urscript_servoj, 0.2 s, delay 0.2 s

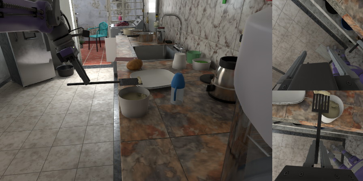R joints -43 22 89 -27 83 -92, 448 139 125, 26 -25 -93, -67 -74 1, 13. L joints 22 16 71 3 82 -23, 458 365 210, 0 0 -100, 0 -100 0, 80. Torso joints 276. Camera 74 -408 383, 70 57 -43, 63 -78 -2
servoj([-0.7531, 0.3912, 1.5605, -0.4713, 1.4522, -1.6039]) # right
rq_move(215) # right
servoj([0.3912, 0.2757, 1.2442, 0.0561, 1.4356, -0.3950]) # left
rq_move(0) # left
set_torso([0.276])

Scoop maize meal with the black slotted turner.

servoj([-0.7089, 0.4308, 1.5090, -0.4262, 1.3566, -1.8637]) # right
rq_move(255) # right
